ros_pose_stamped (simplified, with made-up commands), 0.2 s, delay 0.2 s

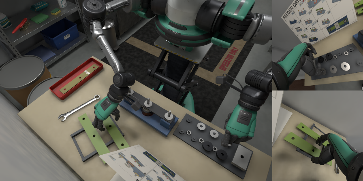R 595 -16 887, -1 0 -100, 95 -32 -1, 54, tips 15 12 124, 24 81 125, 6 81 126, -10 40 66, -22 39 59. L 407 376 953, -1 0 -100, -98 -19 1, 24, tips 17 -20 106, 16 -74 107, 6 -43 74, -10 -40 66, -21 -39 60. Base. Camera 772 282 1542, -46 -38 -80, -60 80 -3
right_pose: {position: {x: 0.5953, y: -0.0156, z: 0.8871}, orientation: {x: -0.812, y: -0.583, z: 0.003, w: 0.003}}
right_gripper: {position: 0.0543}
right_thumb: {thumb_x: 0.0149, thumb_y: 0.0121, thumb_z: 0.1245}
right_index: {index_x: 0.0237, index_y: 0.0813, index_z: 0.1253}
right_middle: {middle_x: 0.0065, middle_y: 0.0815, middle_z: 0.1258}
right_ring: {ring_x: -0.0099, ring_y: 0.0401, ring_z: 0.0661}
right_little: {little_x: -0.0216, little_y: 0.0391, little_z: 0.0591}
left_pose: {position: {x: 0.4072, y: 0.3757, z: 0.9525}, orientation: {x: 0.770, y: -0.638, z: -0.002, w: 0.002}}
left_gripper: {position: 0.0236}
left_thumb: {thumb_x: 0.0166, thumb_y: -0.0200, thumb_z: 0.1061}
left_index: {index_x: 0.0164, index_y: -0.0739, index_z: 0.1075}
left_middle: {middle_x: 0.0062, middle_y: -0.0434, middle_z: 0.0737}
left_ring: {ring_x: -0.0100, ring_y: -0.0402, ring_z: 0.0660}
left_little: {little_x: -0.0211, little_y: -0.0391, little_z: 0.0595}
base: {forward: 0.0000, left: 0.0000, turn_left: 0.000}

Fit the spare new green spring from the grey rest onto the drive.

right_pose: {position: {x: 0.5967, y: -0.0139, z: 0.8622}, orientation: {x: -0.809, y: -0.587, z: 0.001, w: 0.007}}
right_gripper: {position: 0.0544}
right_index: {index_x: 0.0237, index_y: 0.0815, index_z: 0.1253}
right_middle: {middle_x: 0.0065, middle_y: 0.0815, middle_z: 0.1257}
right_ring: {ring_x: -0.0100, ring_y: 0.0403, ring_z: 0.0654}
right_little: {little_x: -0.0211, little_y: 0.0389, little_z: 0.0586}
left_pose: {position: {x: 0.4071, y: 0.3756, z: 0.9526}, orientation: {x: 0.770, y: -0.638, z: -0.002, w: 0.002}}
left_gripper: {position: 0.0239}
left_thumb: {thumb_x: 0.0165, thumb_y: -0.0201, thumb_z: 0.1061}
left_index: {index_x: 0.0162, index_y: -0.0738, index_z: 0.1079}
left_middle: {middle_x: 0.0063, middle_y: -0.0435, middle_z: 0.0736}
left_ring: {ring_x: -0.0101, ring_y: -0.0401, ring_z: 0.0657}
left_little: {little_x: -0.0208, little_y: -0.0391, little_z: 0.0597}
base: {forward: 0.0002, left: -0.0001, turn_left: 0.000}
